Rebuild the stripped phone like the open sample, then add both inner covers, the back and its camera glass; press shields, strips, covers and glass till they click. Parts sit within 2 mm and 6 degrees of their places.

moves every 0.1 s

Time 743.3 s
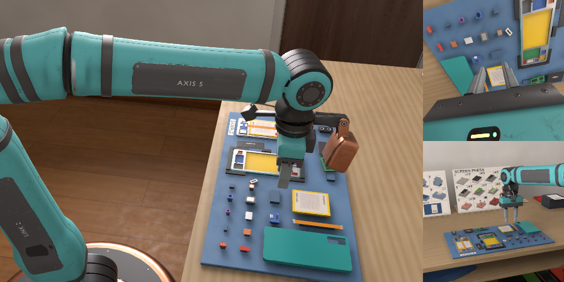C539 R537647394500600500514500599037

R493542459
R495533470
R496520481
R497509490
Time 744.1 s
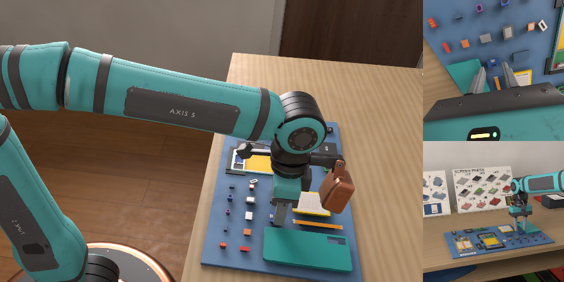C539 R535658383500600500515500599037

hold
hold
hold
R499498500
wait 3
R499502501
R499505502
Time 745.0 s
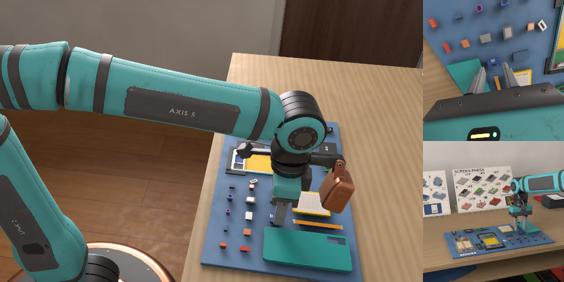C539 R535658383500600500515500599037

R499507502
R499507501
R499505500
R499504500
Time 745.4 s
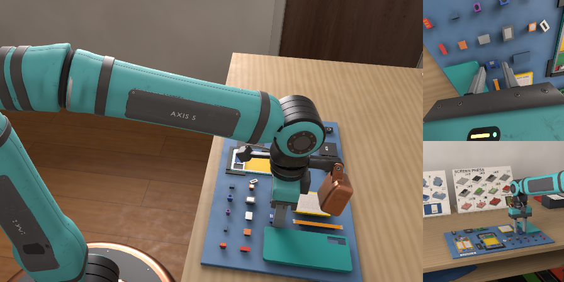C539 R535661384500600500515500599037

hold
hold
hold
hold
R500499500500500500497
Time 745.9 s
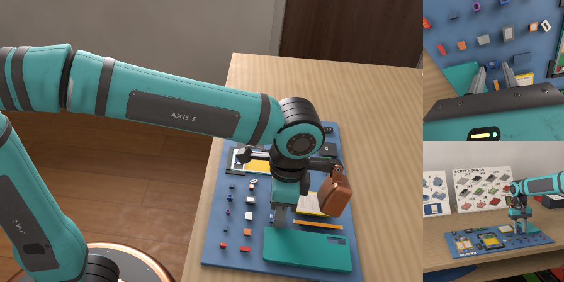C539 R535661384500600500515500599037

hold
R499499500500500500497
hold
R499498500500500499497
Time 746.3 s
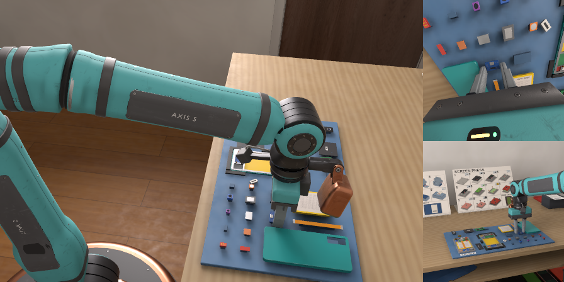C539 R535661384500600500515500599031

hold
R499499500500500500497
hold
hold
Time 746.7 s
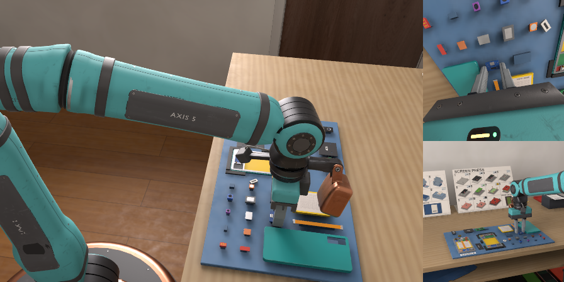C539 R535661384500600500515500599027

hold
R499493500
R499489501
R496487509
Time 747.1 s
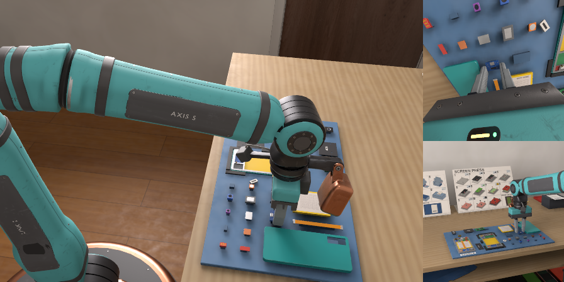C539 R535660384500600500515500599027

R492489520
R486493538
R481496552
R478498561
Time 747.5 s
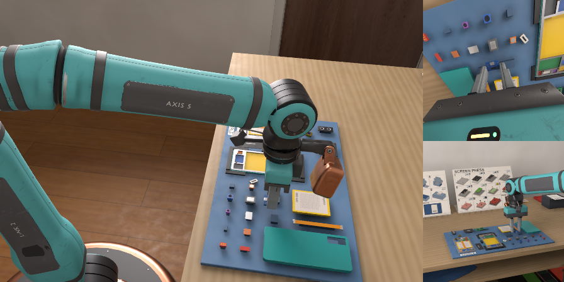C539 R532657394500600500515500599027

R477499564
R476499566
R477499565
R479502557
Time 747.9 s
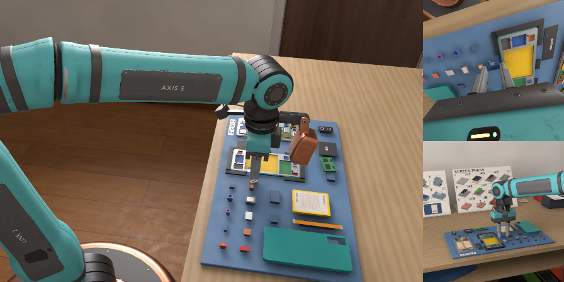C539 R524657416500600499515501599027

R482504547
R487506532
R492506520
R496504510
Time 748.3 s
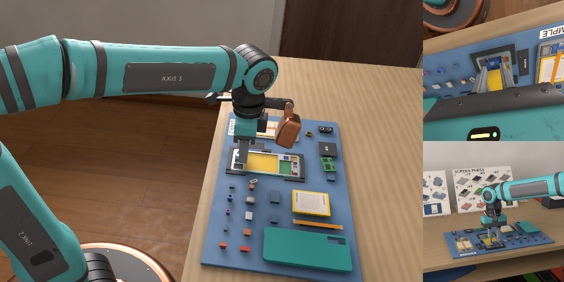C539 R520659428500600499515501599027

hold
hold
hold
R499503499
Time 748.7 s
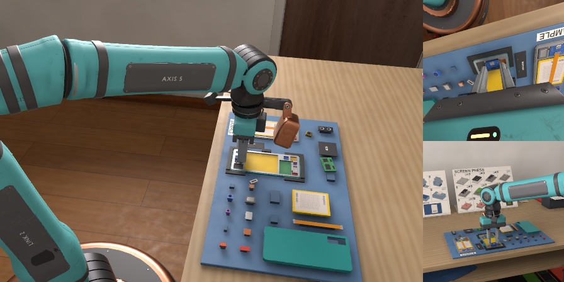C539 R519660430500600500515500599027

R499506499
R499507499
R499505500
R499503500
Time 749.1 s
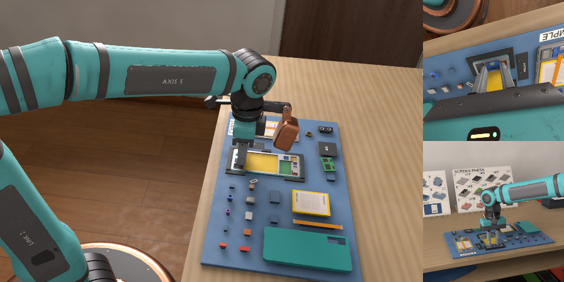C539 R519662430500600500515500599027

hold
hold
R499500500500500500504
hold
hold
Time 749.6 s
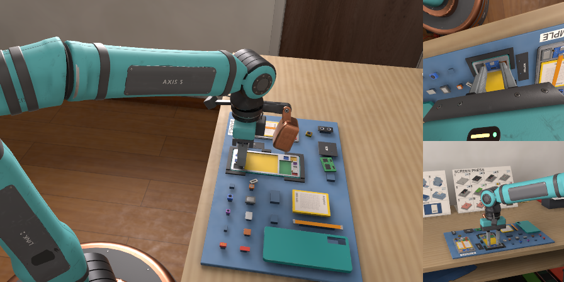C539 R519662430500600500515500599031

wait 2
R499497500
R499495500
hold
R499496500
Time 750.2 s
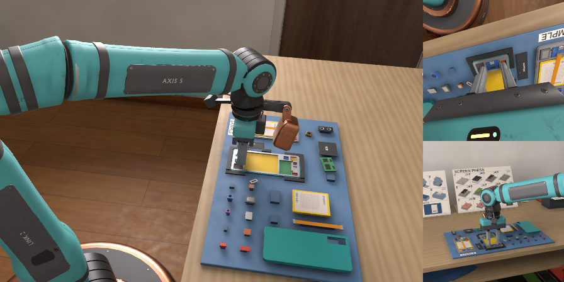C539 R519661430500600500515500599031

hold
hold
hold
R499494499500500499493
R500489498
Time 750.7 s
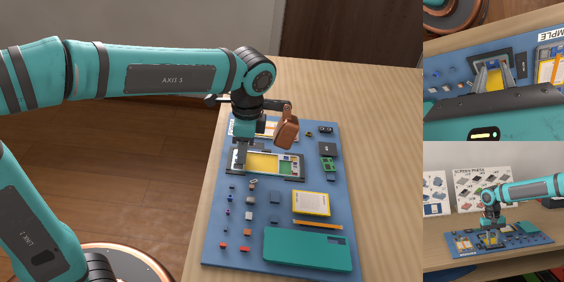C539 R519660430500600500515500599024

R502487490
R504489479
R508493461
R511496448500500500500
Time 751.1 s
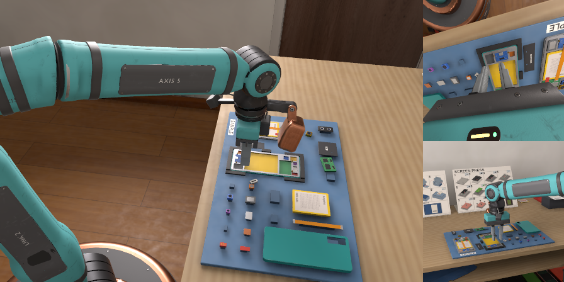C539 R521657422500600500515500599024

R512501446
R510504453
R507506467
R504506479
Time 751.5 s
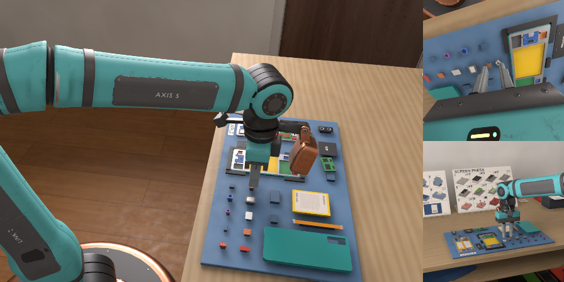C539 R525659407500600501515499599024

hold
hold
hold
hold
R499501500500500500497
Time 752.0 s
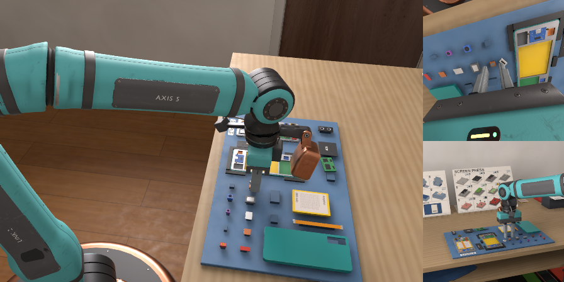C539 R525660406500600500515500599024

R499503500
R499504500500500500497
R499504500
R499502500500500500497
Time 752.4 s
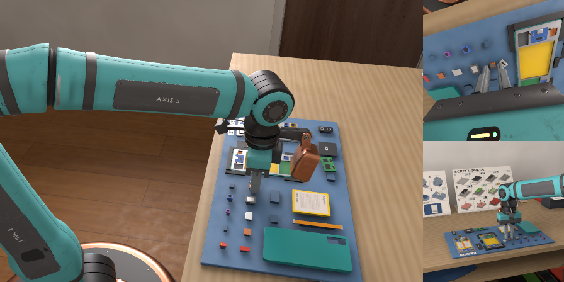C539 R525661406500600500515500599015

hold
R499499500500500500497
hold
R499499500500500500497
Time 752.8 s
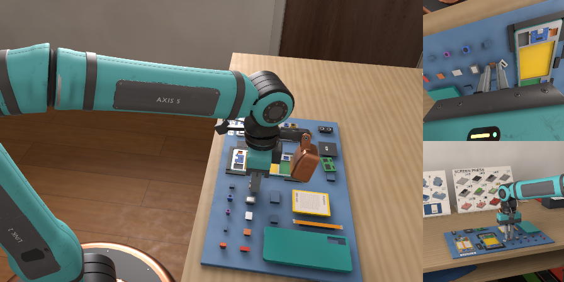C539 R525661406500600500515500599010

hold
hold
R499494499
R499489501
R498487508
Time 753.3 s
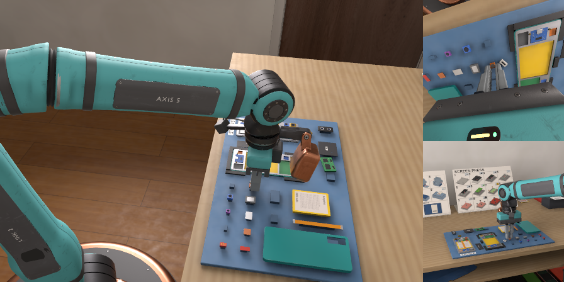C539 R525660406500600500515500599010

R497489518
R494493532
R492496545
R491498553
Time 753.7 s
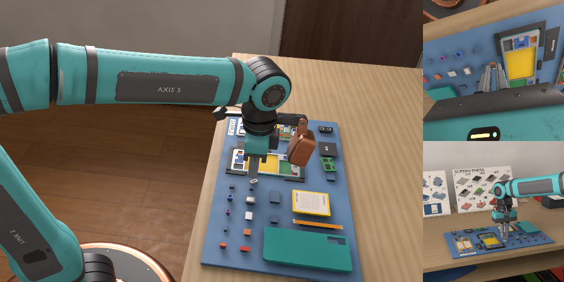C539 R524657414500600500515500599011

R491499555
R491502549
R492505541
R494507528
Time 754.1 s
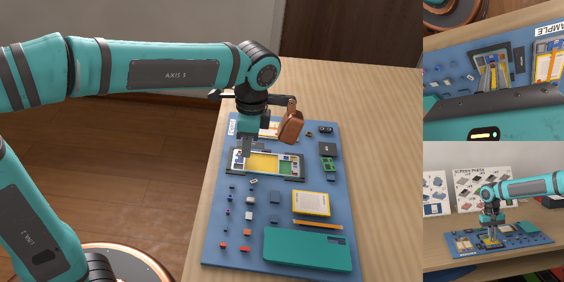C539 R521658430500600499515501599010

R497506517
R498504508
hold
hold
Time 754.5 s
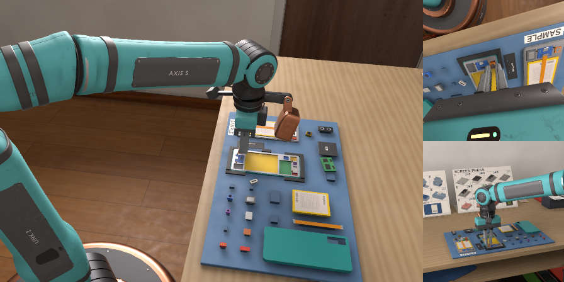C539 R521660436500600500515500599010

hold
R499502499
R499505499
R499506499
R499504500
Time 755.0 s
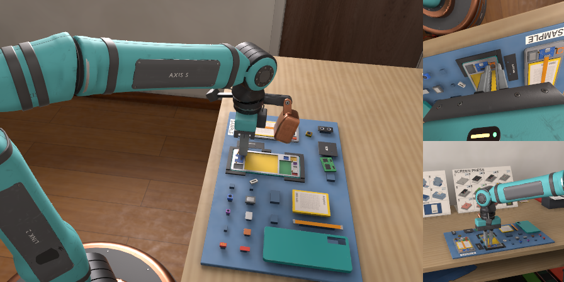C539 R520661436500600500515500599010

R499502500
hold
hold
hold
R499500500500500500504
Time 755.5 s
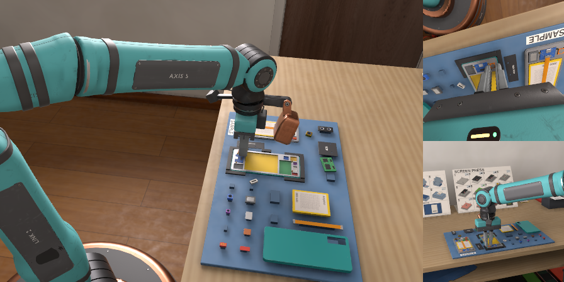C539 R520662436500600500515500599010

hold
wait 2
R499498500
R499496499
R499495499
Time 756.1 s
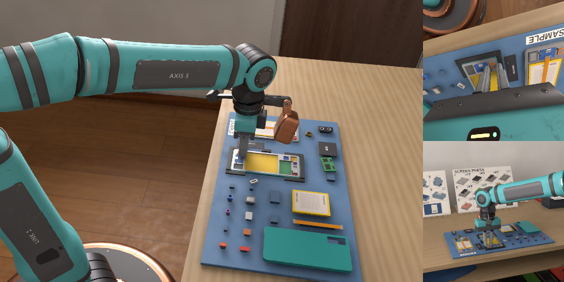C539 R520662436500600500515500599014

hold
R499497500
hold
hold
hold
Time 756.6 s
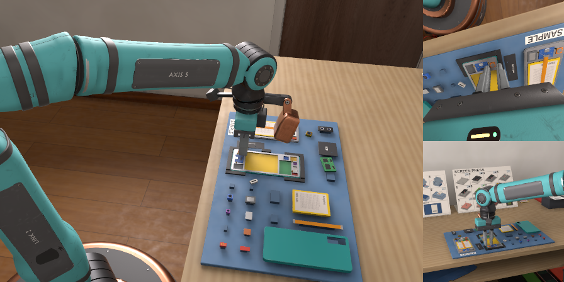C539 R520661436500600500515500599014

R499499500500500500486
hold
hold
hold
R499500499
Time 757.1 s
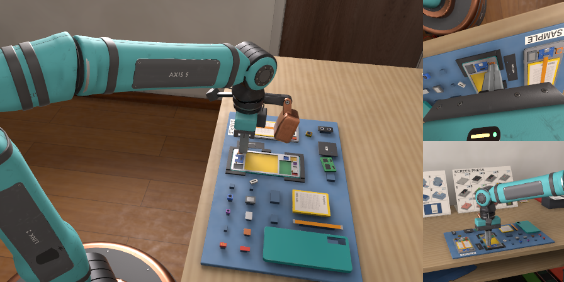C539 R520661436500600500515500599000

R499501499
R499502499
R499503500
R499503500
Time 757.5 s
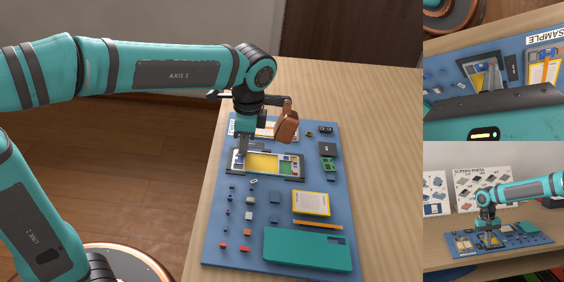C539 R520662436500600500515500599000

hold
hold
R500500500
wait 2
R499494500500500499531
R499489498
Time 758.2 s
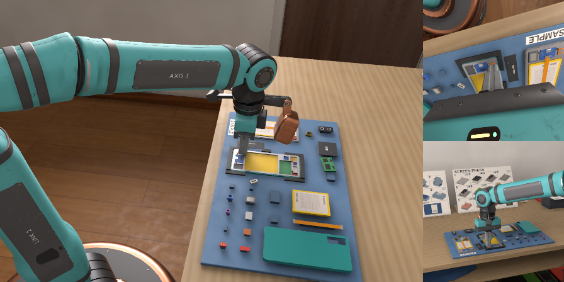C539 R520662436499600500515500599006

R500485491
R501486481
R502490467
R502495455
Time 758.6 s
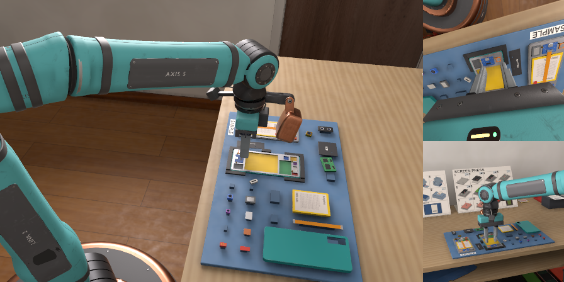C539 R521658431500600500515500599031

R503498447
R503499444
R504498443
R503499444
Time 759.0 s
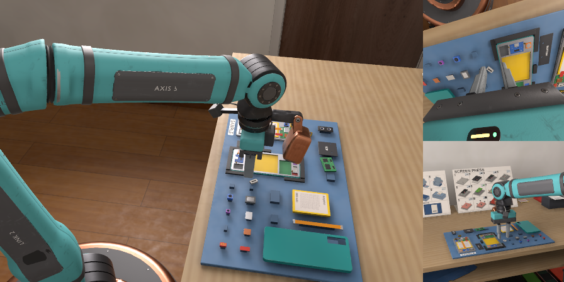C539 R522657413500600501515499599031

R503501450
R502504458
R502506471
R501506482
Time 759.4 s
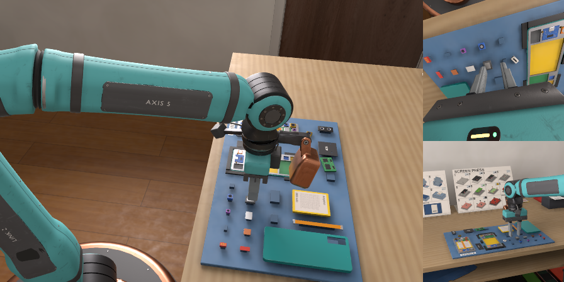C539 R523658399500600501515499599031

hold
hold
hold
hold
R499501500500500500497
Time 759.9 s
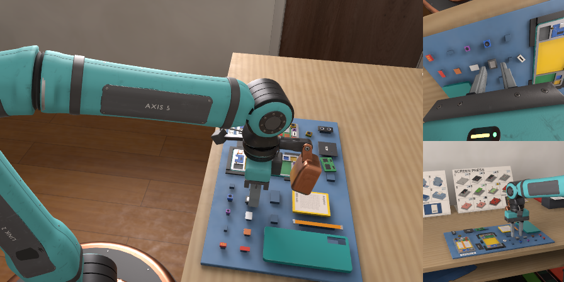C539 R524659396500600500515500599031

R499503500
R499504500500500500497
R499504500
R499502500500500500497
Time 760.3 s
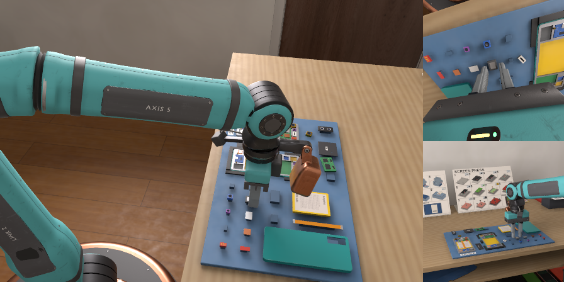C539 R524661396500600500515500599025

hold
R499499500500500500497
hold
R499499500500500500497
hold
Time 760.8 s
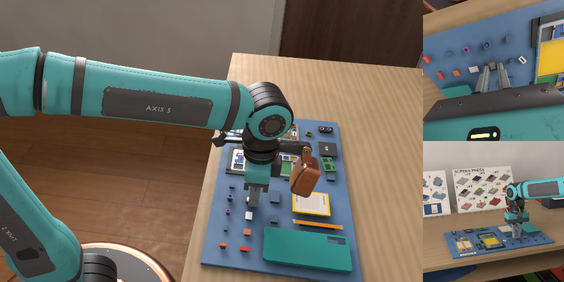C539 R524661396500600500515500599017

hold
R499493500
R499489501
R498487507
R496489516
